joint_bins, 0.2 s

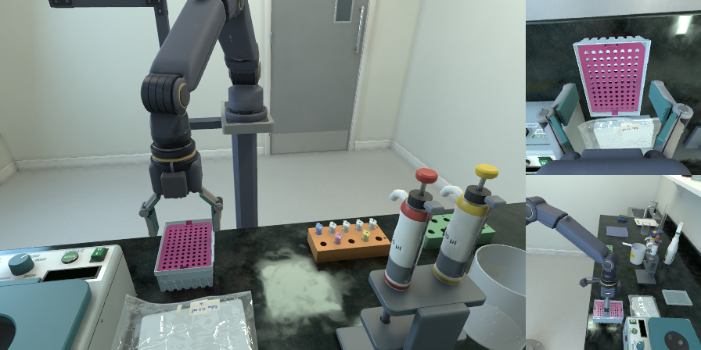R joints 12 50 -8 70 7 60 -20, 626 -150 68, 1 0 -100, 0 100 0, 91. Camera 1062 -77 405, -87 12 -48, 14 99 0

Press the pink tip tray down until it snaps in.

128 129 128 124 128 131 129 134
